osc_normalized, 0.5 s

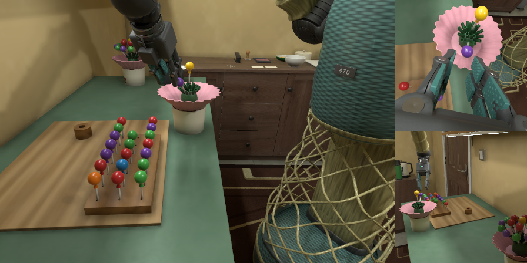R 656 -190 214, -46 -42 -78, -65 76 -3, 29. Camera 917 392 380, -46 -76 -46, -86 51 2

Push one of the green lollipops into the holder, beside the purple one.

[0.209, 0.138, -0.102, 0.348, -0.306, 0.252, 0.48]
